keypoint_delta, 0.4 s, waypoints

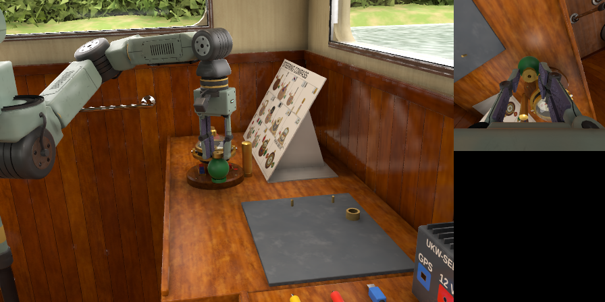R -35 327 989, 0 100 0, -92 0 40, 35. Base. Camera 1266, -1 32 95, 100 4 0

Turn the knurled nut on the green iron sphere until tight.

R500500500497499550503499451 B500500500
